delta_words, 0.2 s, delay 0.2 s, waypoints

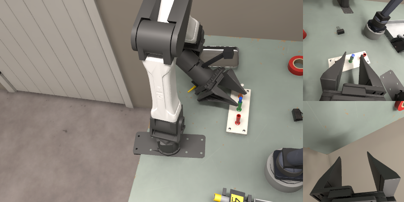R 553 694 546, 3 74 67, -92 -24 31, 75. L 129 740 476, 67 54 -51, -61 0 -80, 41. Camera 812, -12 83 54, 99 15 0

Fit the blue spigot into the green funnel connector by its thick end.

L up 50 open 33
